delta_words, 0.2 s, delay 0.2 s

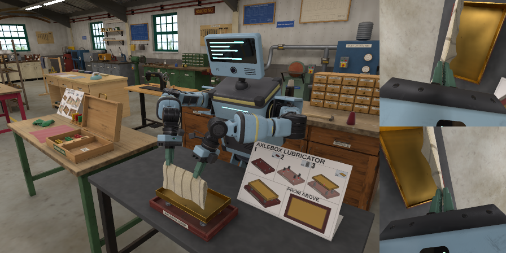R -99 507 1001, -4 93 -37, -64 -31 -71, 6. L 19 506 891, -38 92 -7, 64 31 70, 4. Base. Camera 742, -1 32 95, 100 2 0

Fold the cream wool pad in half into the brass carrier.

R left 3 down 1 away 2 tipaway 0 open 1 L left 2 away 1 tipaway 0 close 4 B499504506
